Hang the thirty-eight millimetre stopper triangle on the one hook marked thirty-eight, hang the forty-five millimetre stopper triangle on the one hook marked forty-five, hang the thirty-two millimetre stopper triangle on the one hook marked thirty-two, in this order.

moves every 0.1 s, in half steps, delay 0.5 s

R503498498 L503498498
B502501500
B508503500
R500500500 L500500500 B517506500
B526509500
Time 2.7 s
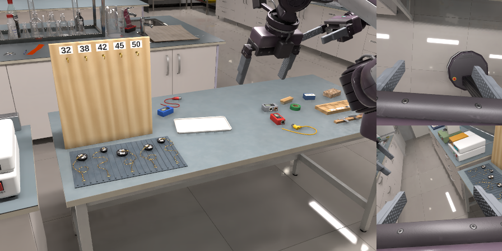C527 R596563519410534474479517596110e713576571 L548574457485595527591502541110e589530371

B533512500
B539514500
B544516501
B549518501
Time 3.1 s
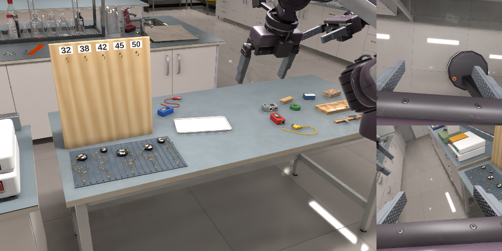C527 R595562520410534474479517596110e712576572 L547573458485595528591502541110e587530372

B551519500
B553519500
B553519501
B552518501
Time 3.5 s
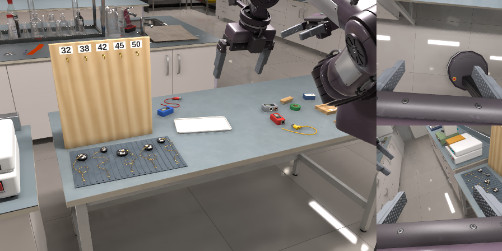C527 R580563530410534474479517596110e700576580 L533574468485595527591502541110e575529380

B549517500
B545516500
B540515500
B534512500
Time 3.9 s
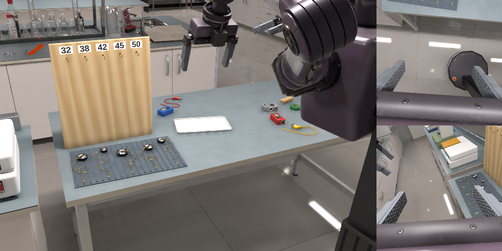C527 R563563542410534474479517596110e680576594 L515574480485595527591502541110e555529394

B527510500
B519507500
B511504500
hold
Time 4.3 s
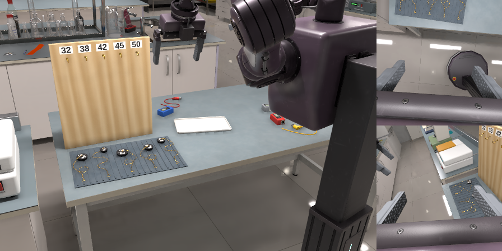C527 R541563557410534474478517596110e661576607 L494574495486595527591502541110e537530407

hold
hold
hold
hold
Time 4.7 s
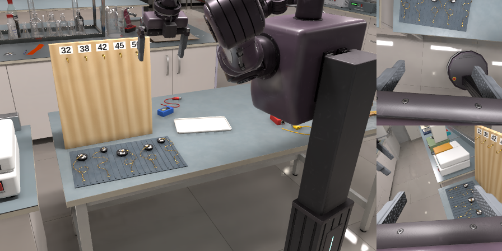C527 R531563563410534474478517596110e650575615 L484574501486595527591502541110e526530414

R502500503 L492508507
R512500505 L491518512503500501500
R523498507 L484532521
R534498510 L474546531504502502500
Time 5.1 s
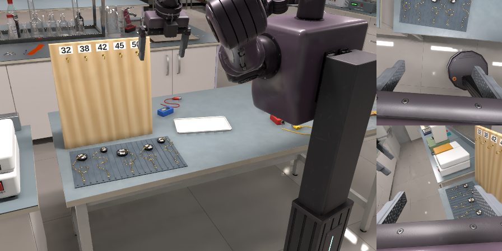C527 R533562563410534474478517596110e649576616 L485573500485595527591502541110e525530415

R542498517 L463564543506502503500
R545498522e553524476 L454576552506500503460
R539498519e500564488 L458570548505500501460
R532500516e451592499 L465558539505502501460
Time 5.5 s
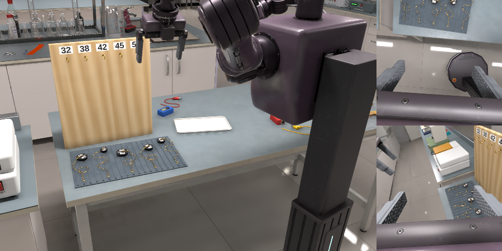C527 R533563564410534474478517596110e651576615 L483577503485595528591502541110e523530415

R530500515e436590498 L469550534
R535500516e438578493 L465558539505500504460
R546500519e448568486 L456572551508500505460
R553500522e476548484 L450584557508502502460
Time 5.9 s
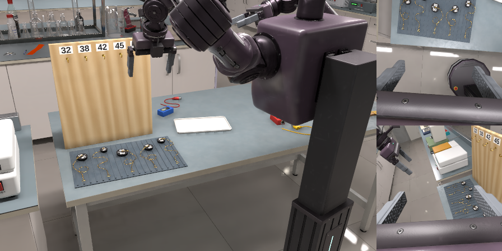C527 R542562568410534474479517596110e662578611 L474591513485594532591501541110e510532419

R553500527e517526481 L448588561506502503466
R546500524e542510480 L454576552506500503500
R537498515e545500483 L467556538
R530498508e540498486 L475540529505502504500
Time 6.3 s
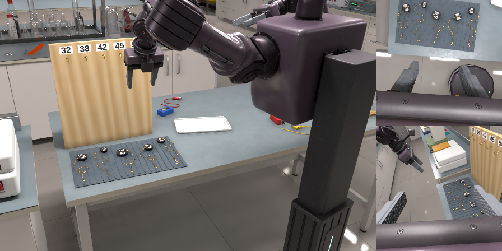C527 R548563572410534474478517596110e652597609 L467602521484593534592501540066e498534425

R527498507e536498486 L477536525e472562519
R527498510e535498484 L477536525504500502500e476540523
R527500514e533500481 L473542525e482484536
R530500515e530502480 L470548532504500502500e485444553
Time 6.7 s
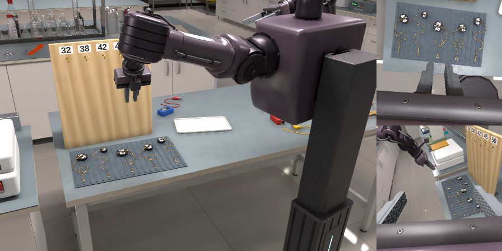C527 R559563578410534474479517596110e654604605 L454622535484591539592500539017e482545435

R532500516e528502481 L473550537505500501500e486440566
R534500515e530500480 L473548537505502501500e483462570
R534500515e533498478 L473548537506502503500e482488564
R527498510e529494483 L477538528
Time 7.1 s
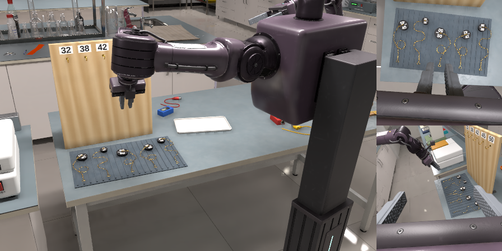C527 R565562580410534474478517596110e662603602 L449631541482589542592500538017e476555440

R516498504e522494487 L484524516
R509498499e512496493 L492508510504502500500
Re505498497
L501498497
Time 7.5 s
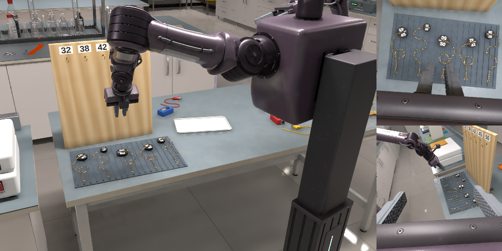C527 R571563584410534474478517596110e669604597 L443642548482588543592500538017e472545453

hold
hold
hold
L503498498
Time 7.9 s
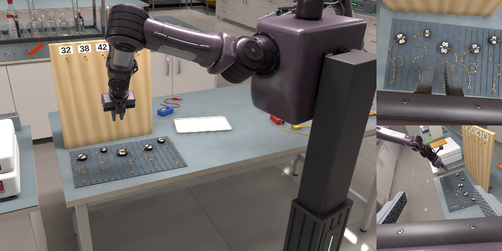C527 R574563586410534474478517596110e673603594 L438648553482587546593500537017e470545460

R505498497 L505496497
hold
hold
hold
hold
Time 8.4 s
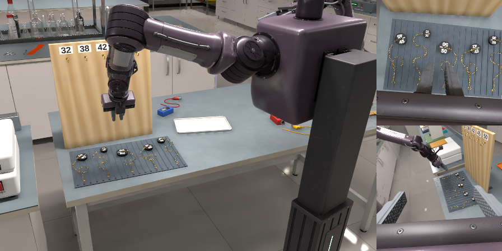C527 R574563586410534474478517596110e673603594 L438648553482587547593500537017e470546460

L500498496
L497498490499496503500
L492500482499494503500
L486502471499492503500
L479504461499488503500e504506479
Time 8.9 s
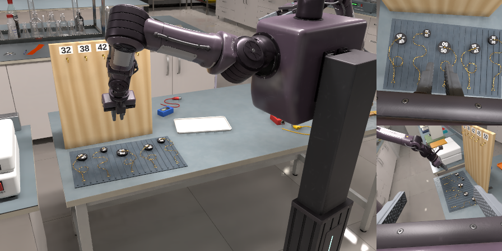C527 R575562585410534474478517596110e673603594 L439648553482587547593500537017e470545460

L477506453500486504500e507506473
L479512448500484504500e509510467
L484518445499482503500
L490522443500482500500
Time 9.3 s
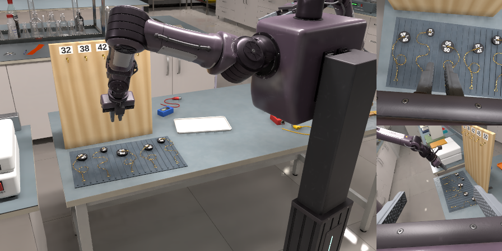C527 R575563586410534474478517596110e673603594 L437648550479587546592501540017e470546458

L498530445500482500500e510532462
L511538452499482498500e510542462
L525544460500484496500e509554464
L538546473500486496500e508562470
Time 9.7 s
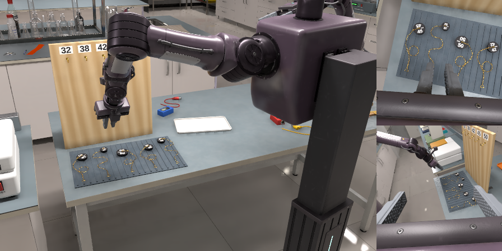C527 R575562585410534474478517596110e673603594 L432651540472586543586503550017e472548451

L552550490500490496500e507564480
L564552506500494493500e506568490
Re500500500 L573550522500498493500e503574498
L581544536500504493500e500572504
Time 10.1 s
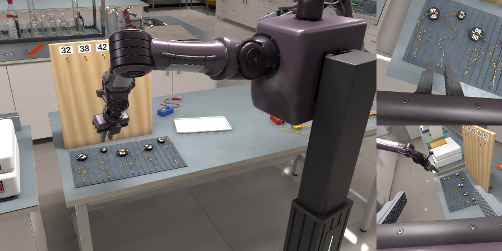C527 R575562585410534474478517596110e673603594 L432657530468586539580503560017e474555443

L591536553501508495500e497572518
L594530554501510495500e496564528
L593520556500514496500e492554537
L592512557501516497500e490546543
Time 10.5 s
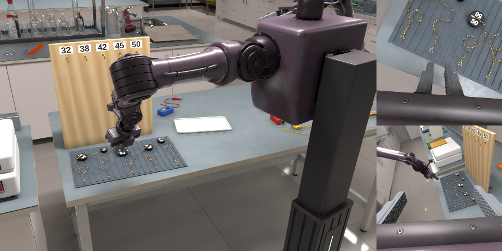C527 R575562585410534474478517596110e673603594 L444670528469588537575498567017e475568438

L585506557501518502500e491542545
L579502551501520502500e491534547
L573496545502518503500e491524547
L562492538500516504500e491520545
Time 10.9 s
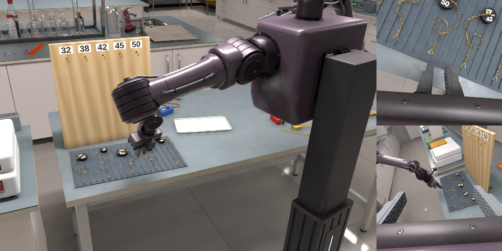C527 R575563586410534474478517596110e673603594 L463678539476589539579494562017e475583441

L553492531500516504500e494516541
L545492525500514504500e494510536
L536494518500512504500e495506531
L523494512500508504500e497504523
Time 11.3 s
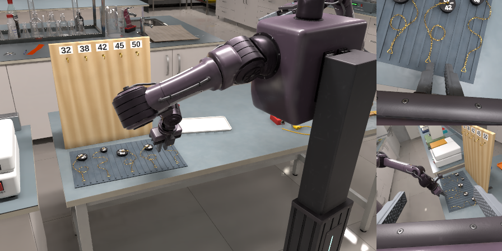C527 R575563586410534474478517596110e673603594 L482679552481589542587495550017e473591451

L515496505499506503500e497502515
hold
L502500499
hold
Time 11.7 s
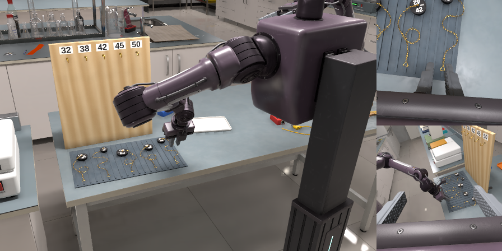C527 R575563586410534474478517596110e673603594 L493677559482588544592498540017e471595460

hold
L501498497
hold
hold
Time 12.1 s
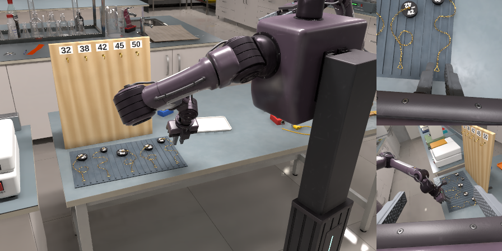C527 R575563586410534474478517596110e673603594 L495677561483588545593500536017e471595463

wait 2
L500512496
L500528496503500501500
L501546497
L501560497
L501560497
L501550497
L501534497
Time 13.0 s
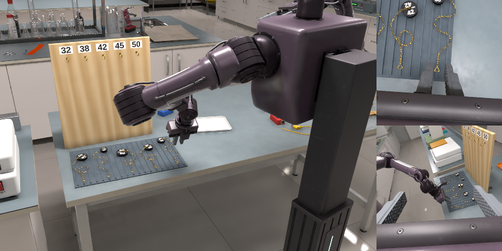C527 R575562586410534474478517596110e673603594 L495678560483588545593500536017e471595463

L502518499
L501508497
L501502497
hold
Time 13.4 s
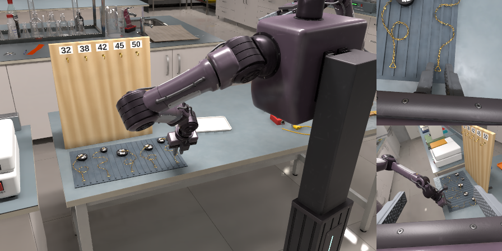C527 R575563586410534474478517596110e673603594 L495690560482587545593500536017e473600464

hold
hold
hold
hold
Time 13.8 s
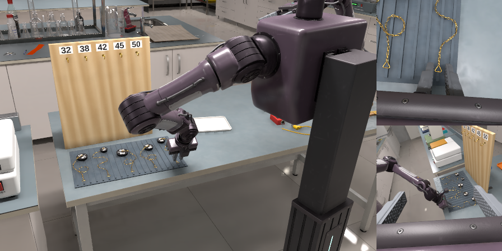C527 R575562586410534474478517596110e673603594 L495696560482587546593500536017e473602464

hold
L500500500
L500502500
L500504500
L499508498498500501500
L499510498
L502510499
L503512498
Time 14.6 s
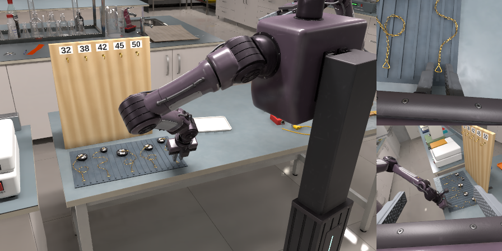C527 R575563586410534474478517596110e673603594 L495696560482587546593500536017e474602465

L501512497
L499508498
L500504500
hold
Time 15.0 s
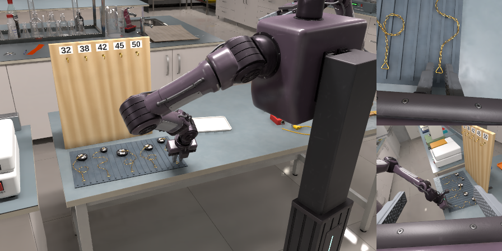C527 R575563586410534474478517596110e673603594 L495697560482587545593501536017e474603465

hold
hold
L500502500500500500495
hold
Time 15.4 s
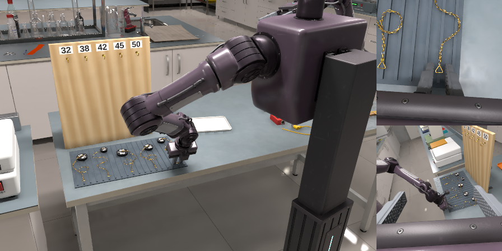C527 R575562586410534474478517596110e673603594 L495700560482588545593501536017e474604466

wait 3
L499502498500500500496
hold
L499502498500500500496
hold
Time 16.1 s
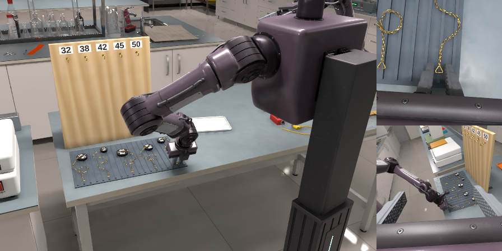C527 R575563586410534474478517596110e673603594 L495700560482588545593500536017e474604466

hold
L499494498
L498482501
L495460508
L492442514501498502500
L487422526
L481406539500498500500
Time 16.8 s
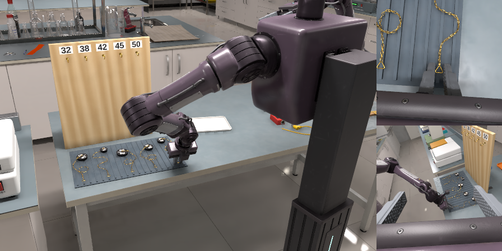C527 R575563586410534474478517596110e673603594 L495700560483588545593500536013e474604466

L475396552500498500500
L470390564500498500500
L467388570500496500500e487482568
L465388571501496502500e488476574
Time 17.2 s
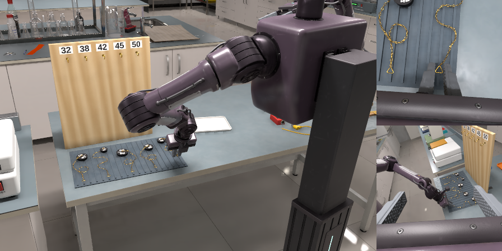C527 R575562586410534474478517596110e673603594 L494690563482587545593501537013e473601465

L465388571503496501500e493472576
L469388569e496462579
L472388563500496500500e492440574
L474386555501496502500e492410565
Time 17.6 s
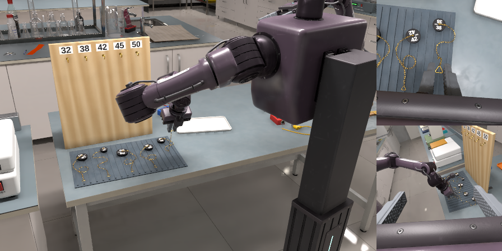C527 R575563586410534474478517596110e673603594 L487667576481587546593500538013e470597472

L478386541e492392546
L480388528501498502500e499392533
L480390514e504400514
L476398503502498499500e506412503
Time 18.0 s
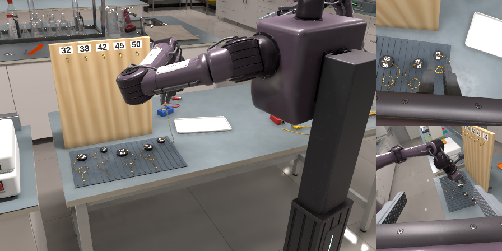C527 R575563586410534474478517596110e673603594 L480642591480586546591500540013e468591488

L466414494e508426493
L459430489e507438484
L448448486501500502500e505452476
L439468483504500502500e503466473
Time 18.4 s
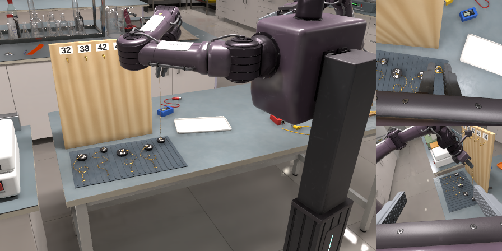C527 R575562586410534474478517596110e673603594 L475618600478586546591501542013e467569498

L429484482504500502500e498486469
L418492479506500503500
L407498476506500503500
L396500473506500503500
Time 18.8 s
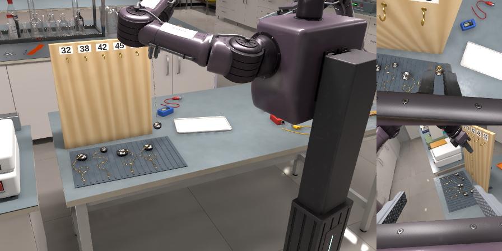C527 R575562586410534474478517596110e673603594 L467600599478586547590500543013e468552496

L394500474509500504500
L396498473510500506500
L402498476510500506500
L413498479509500504500
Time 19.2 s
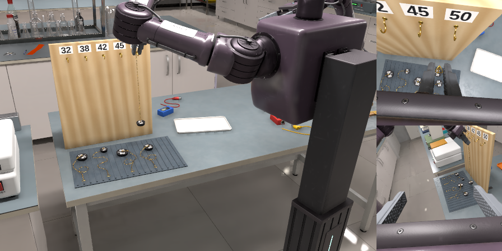C527 R575563586410534474478517596110e673603594 L453597596476584549590501543013e468548489

L424498482508498505500
L435496485508498505500
L446498488506500503500
L456498489505500501500
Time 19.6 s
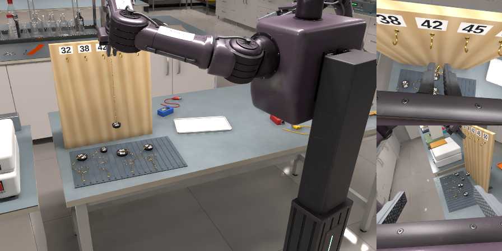C527 R575562586410534474478517596110e673603594 L426597590474580555590500543013e466552482

L467498491504500502500
L476498495
L487496498
L496496498
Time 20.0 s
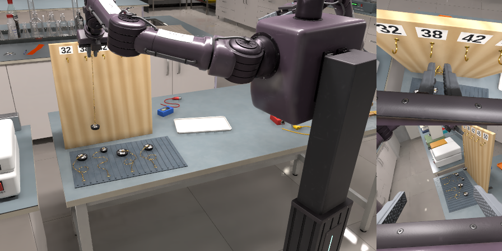C527 R575562586410534474478517596110e673603594 L410597587472576559590500543013e465554480

L501498497
hold
L503498498
hold
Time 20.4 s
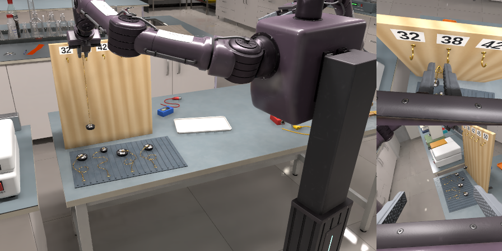C527 R575562585410534474478517596110e673603594 L402597585471574561590500543013e465554482

hold
hold
hold
L505498497
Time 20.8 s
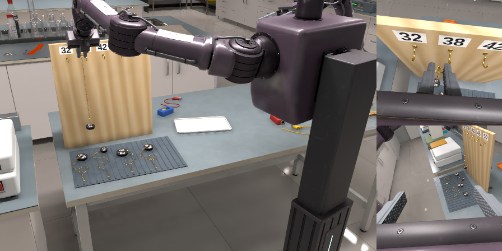C527 R575562586410534474478517596110e673603594 L402597585471574561590500543013e465554482

hold
hold
hold
hold
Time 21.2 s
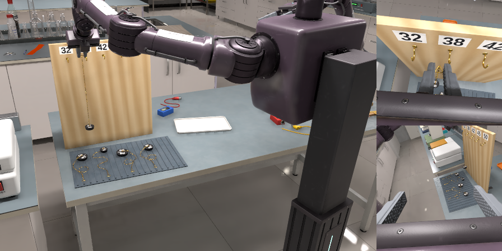C527 R575562586410534474478517596110e673603594 L402597585471574561590500543013e465554482

hold
hold
hold
hold
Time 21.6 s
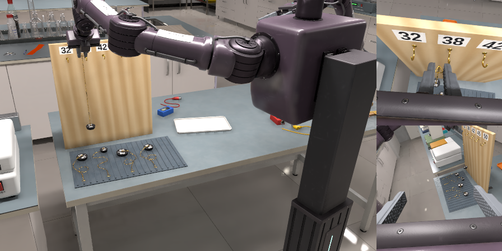C527 R575562586410534474478517596110e673603594 L402597585471574561590500543013e465554482

hold
hold
L505498504
L504498511
